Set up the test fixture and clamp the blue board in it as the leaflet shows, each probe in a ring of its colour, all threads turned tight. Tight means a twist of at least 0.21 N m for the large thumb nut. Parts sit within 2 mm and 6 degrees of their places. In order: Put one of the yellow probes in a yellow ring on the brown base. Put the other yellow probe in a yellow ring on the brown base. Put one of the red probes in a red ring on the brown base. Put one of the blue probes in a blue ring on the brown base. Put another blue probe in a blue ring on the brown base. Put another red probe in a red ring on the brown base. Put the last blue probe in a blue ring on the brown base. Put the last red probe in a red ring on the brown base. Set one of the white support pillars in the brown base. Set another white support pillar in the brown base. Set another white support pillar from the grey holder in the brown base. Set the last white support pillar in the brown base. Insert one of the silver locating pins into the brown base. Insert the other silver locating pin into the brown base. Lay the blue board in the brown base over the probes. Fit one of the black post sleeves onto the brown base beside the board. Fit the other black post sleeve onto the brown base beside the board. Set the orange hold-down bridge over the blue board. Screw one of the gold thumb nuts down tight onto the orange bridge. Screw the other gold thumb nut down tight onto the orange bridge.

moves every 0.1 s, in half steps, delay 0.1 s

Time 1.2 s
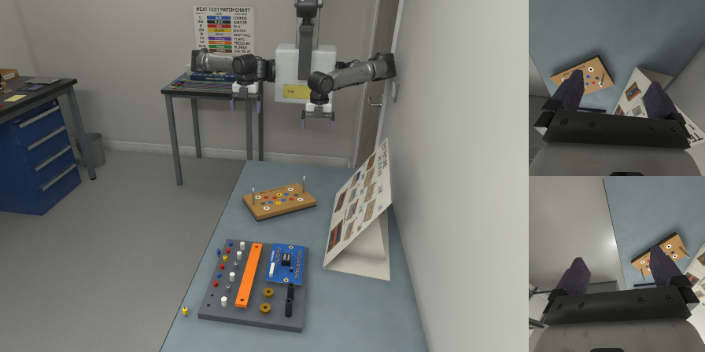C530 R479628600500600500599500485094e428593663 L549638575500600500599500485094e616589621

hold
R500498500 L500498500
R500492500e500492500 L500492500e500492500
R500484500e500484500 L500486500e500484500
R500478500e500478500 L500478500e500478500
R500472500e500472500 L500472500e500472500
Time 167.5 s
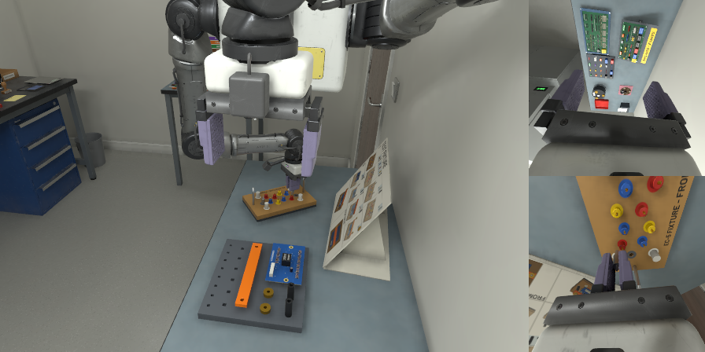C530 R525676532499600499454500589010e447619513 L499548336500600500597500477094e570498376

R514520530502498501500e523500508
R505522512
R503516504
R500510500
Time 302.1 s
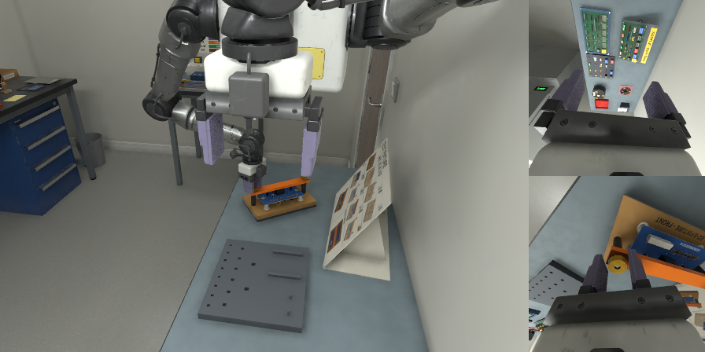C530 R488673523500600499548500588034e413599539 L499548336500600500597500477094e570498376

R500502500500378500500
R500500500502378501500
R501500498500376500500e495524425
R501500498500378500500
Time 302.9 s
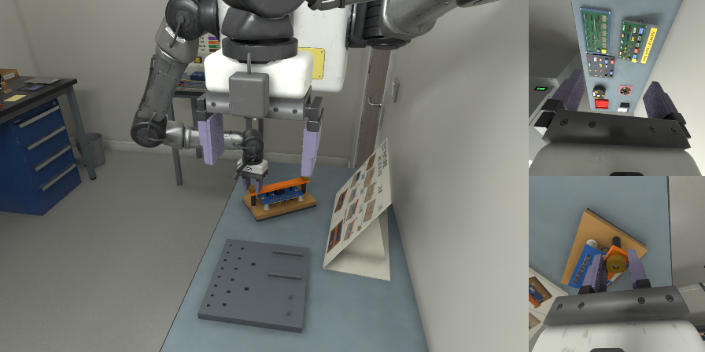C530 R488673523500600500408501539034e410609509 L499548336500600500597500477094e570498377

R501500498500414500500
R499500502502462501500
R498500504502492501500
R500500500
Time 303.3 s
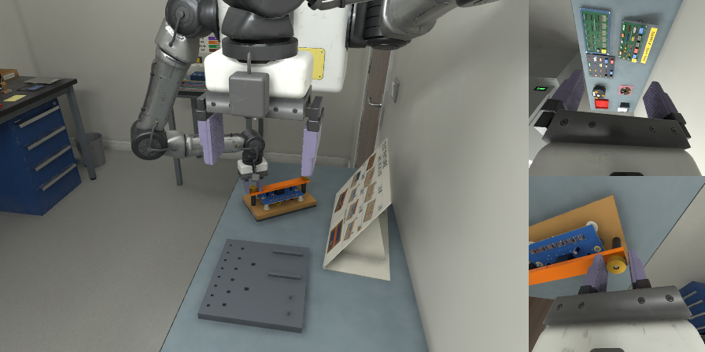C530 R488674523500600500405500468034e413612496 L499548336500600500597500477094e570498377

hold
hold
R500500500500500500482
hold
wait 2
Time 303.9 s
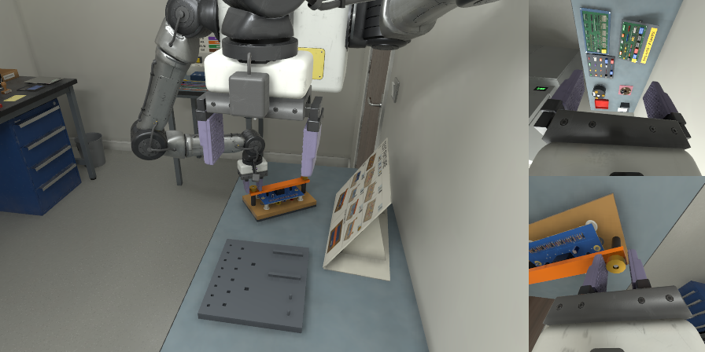C530 R488674523500600500405500467034e413612496 L499548336500600500597500477094e570498377

hold
hold
R498500499500516500500
R498500499500560500500
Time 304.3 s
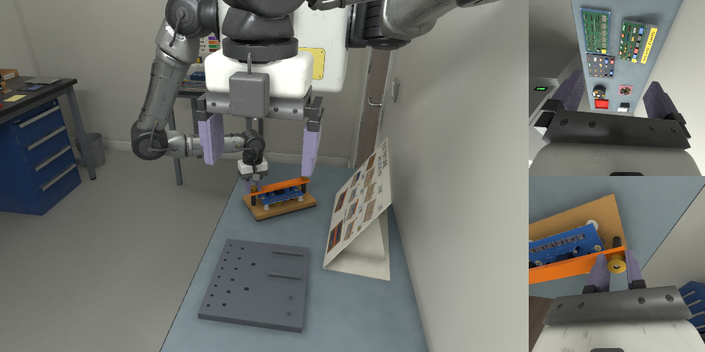C530 R488674523500600500405500467027e413612496 L499548336500600500597500477094e570498377

R498500499500602500500
R498500499500620500500
R498500499500622500500e491480577
R498500499500624500500
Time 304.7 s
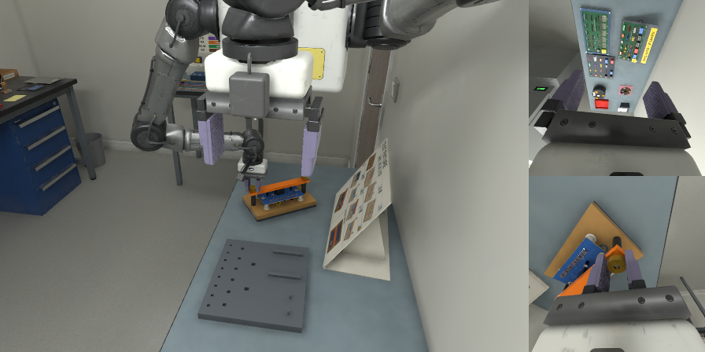C530 R488674523501600500401501517026e410609509 L499548336500600500597500477094e570498377

R498500499500624500500
R498500499500622500500
R498500499500622500500e509478568
R498500499500624500500
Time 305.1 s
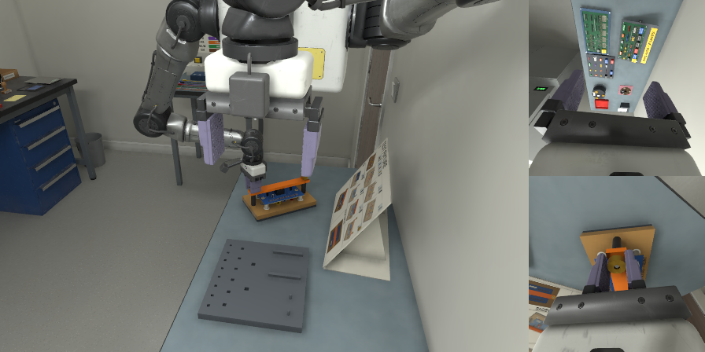C530 R488674523501600500461500592026e410605524 L499548336500600500597500477094e570498377

R498500499500624500500
R498500499500622500500
R498500499500622500500e524474561
R498500499502622501500
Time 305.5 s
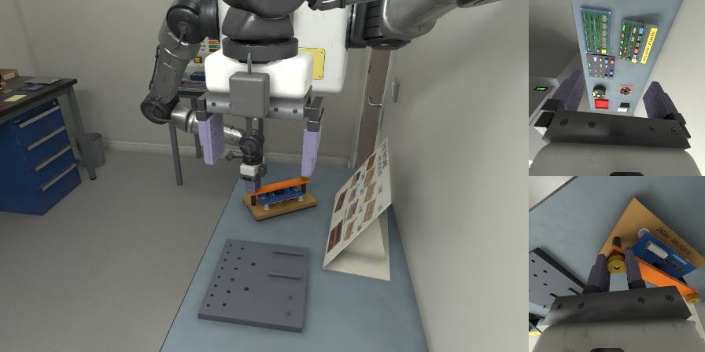C530 R488674523501600500548500588026e413599539 L499548336500600500597500477094e570498377

R498500499502622501500
R498500499500622500500
R498500499500624500500e541466558
R498500499500624500500
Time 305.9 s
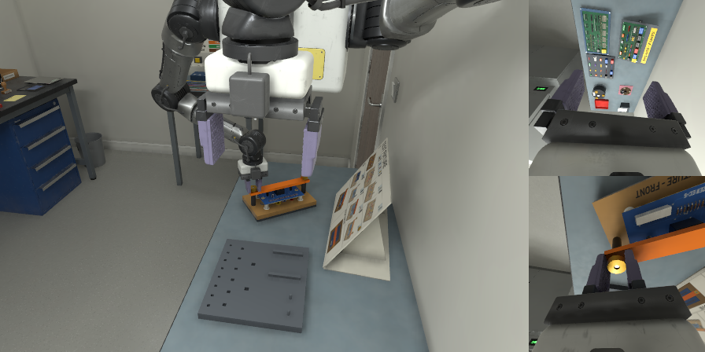C530 R488674523500600500598500518026e420593552 L499548336500600500597500477094e570498377

R498500499500624500500
R498500499500624500500e563462556
R498500499500500500500
hold
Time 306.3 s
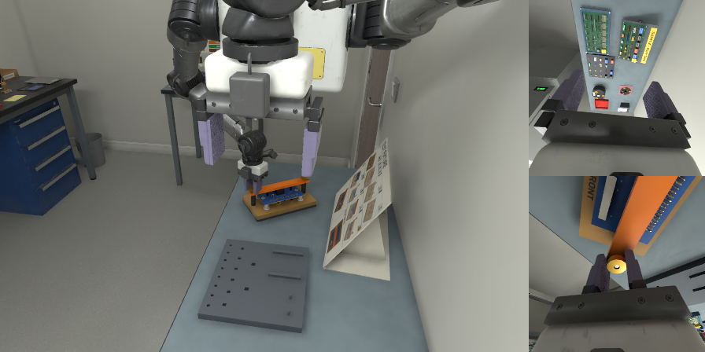C530 R488674523500600500576500435028e431585564 L499548336500600500597500477094e570498376

R498500499
hold
hold
R499500502500502500500
R499500502500516500500
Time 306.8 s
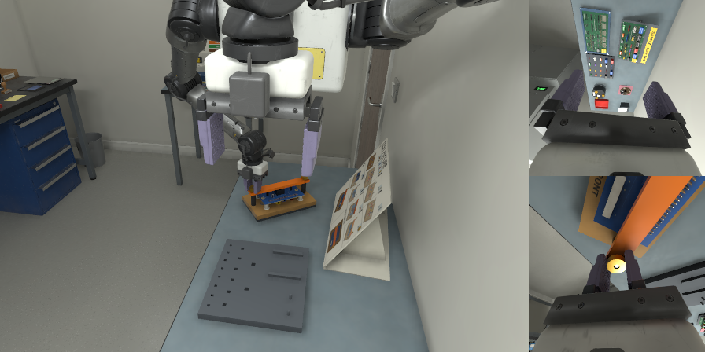C530 R488674523500600500588500453026e428587561 L499548336500600500597500477094e570498377

R499500502500530500500
R499500502500498500500
hold
hold
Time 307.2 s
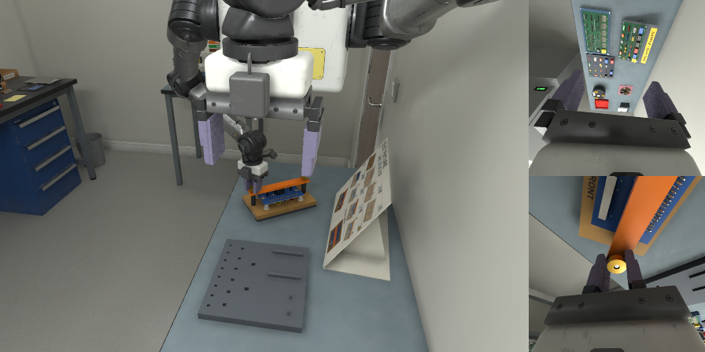C530 R488674523500600499585499447027e429586562 L499548336500600500597500477094e570498377

hold
hold
R499500502500506500500
R499500502500516500500
R499500502500522500500
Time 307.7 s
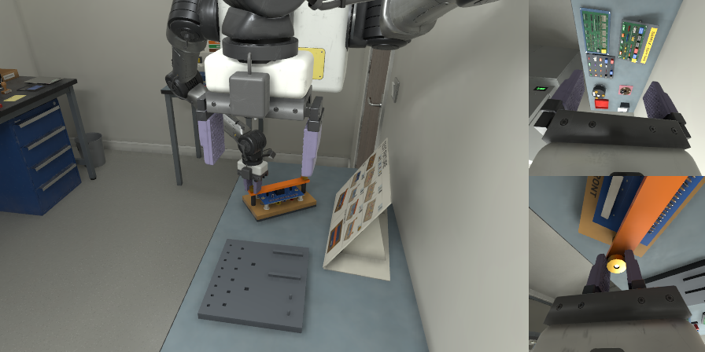C530 R488674523500600499586499450026e429587562 L499548336500600500597500477094e570498377

R498500499502520501500
R498500499502514501500
hold
hold
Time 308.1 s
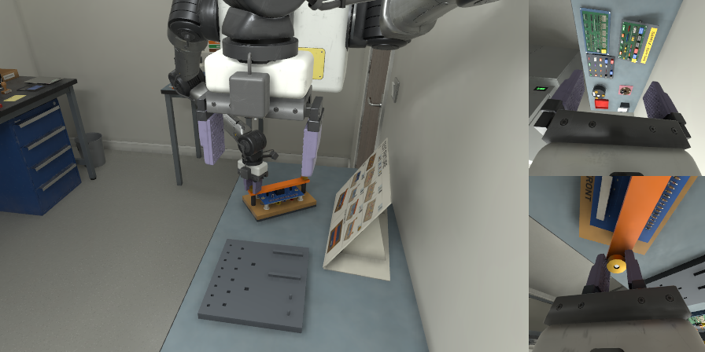C530 R488674523500600500579500439027e431586564 L499548336500600500597500477094e570498377

R499500502500500500518
hold
hold
hold
hold
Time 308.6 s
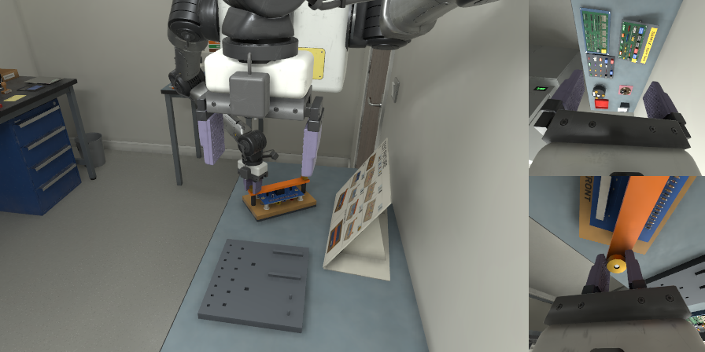C530 R488674523500600500579500439028e431585564 L499548336500600500597500477094e570498377

hold
R503498499
R501488498
R501476498
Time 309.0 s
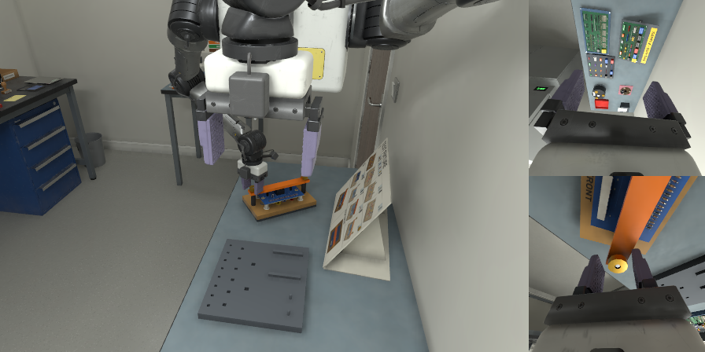C530 R488674523500600500579500439045e431585564 L499548336500600500597500477094e570498377

R500460500e486484509
R497444501e477480508
R479428505e443478497
R460420508e411476480
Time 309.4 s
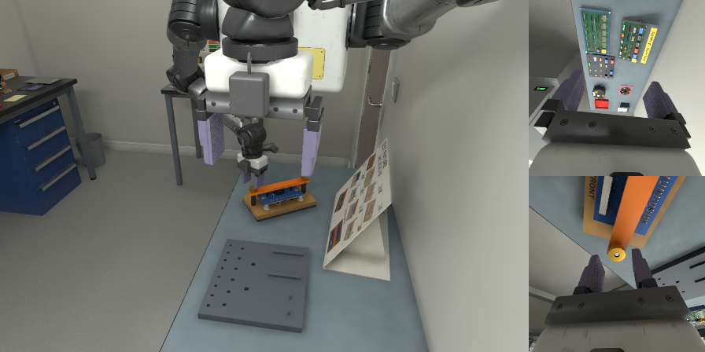C530 R488667523500600500579500439045e428582565 L499548336500600500597500477094e570498377

R449426507e407472475
R453436507e415474473
R460452508e434474479
R466464505e454474489
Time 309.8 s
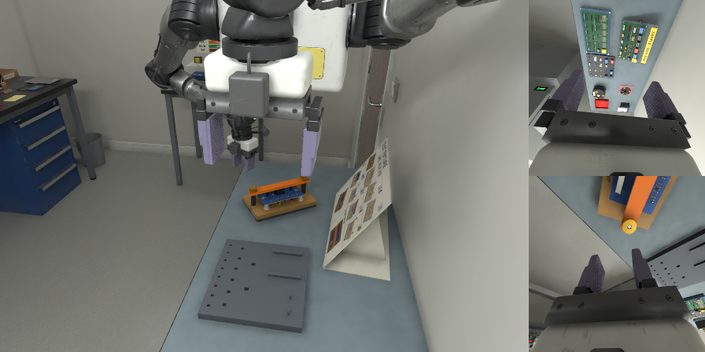C530 R479650524500600500579500439045e411577561 L499548336500600500597500477094e570498376

R479476505e469482490
R487486502e477494488
R493492501e482500488
R496496500e486504488
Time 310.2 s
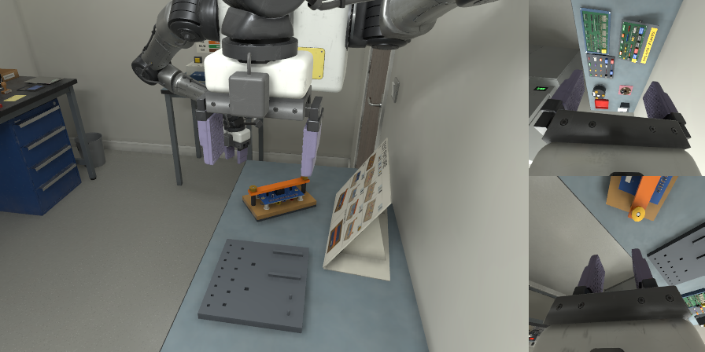C530 R474645525500600500579500439045e403573558 L499548336500600500597500477094e570498377

Re491504491
hold
hold
hold
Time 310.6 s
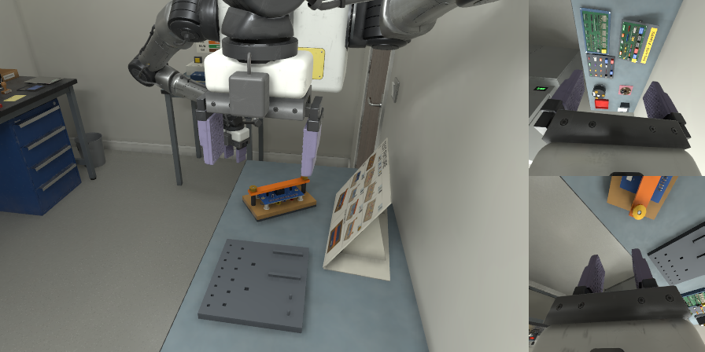C530 R473644525500600500579500439045e401574556 L499548336500600500597500477094e570498377

hold
hold
hold
hold
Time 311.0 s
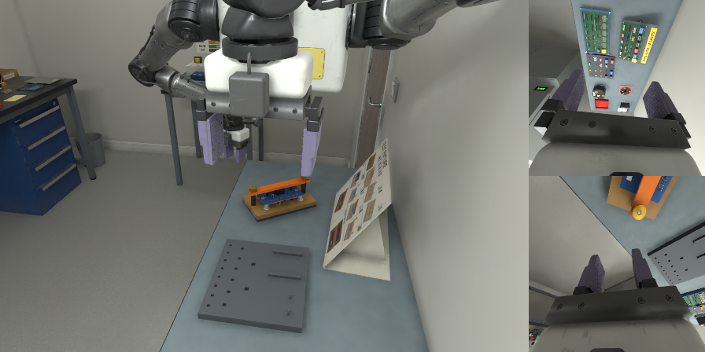C530 R473644525500600500579500439045e401574556 L499548336500600500597500477094e570498377

hold
hold
